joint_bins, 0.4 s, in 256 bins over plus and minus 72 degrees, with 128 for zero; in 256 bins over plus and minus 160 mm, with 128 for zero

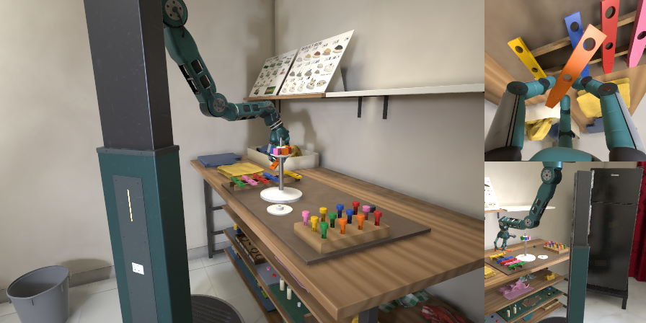R joints 30 21 71 -25 -69 -108, 489 -246 124, 22 14 -97, 4 99 15, 29, tips 0 -26 153, 17 10 151, -19 11 151. Torso joints 838. Base. Camera -741 -651 401, 88 42 -21, 43 -90 -3

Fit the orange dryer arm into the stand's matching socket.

131 125 139 130 97 176 31 128 128 128 127 129 127 130 128 127 128 128 128 128
